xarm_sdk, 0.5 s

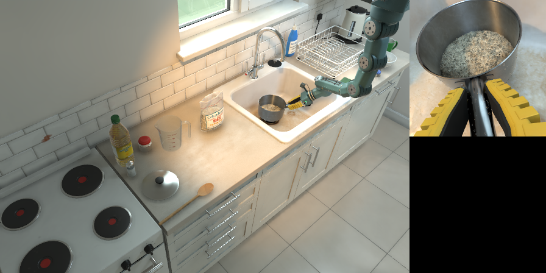R 14 -345 812, 50 -59 -64, -76 -65 0, 18. Base. Camera 1436 574 2119, -45 -55 -70, -77 63 0
arm.set_servo_cartesian([13.6, -344.7, 812.2, 179.6, -50.4, -49.4])
arm.set_gripper_position(166)
base.move(0.0, 0.0, 0.0)

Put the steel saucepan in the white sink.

arm.set_servo_cartesian([13.6, -344.6, 804.2, 179.5, -51.9, -49.3])
arm.set_gripper_position(39)
base.move(0.1, 0.0, 0.0)
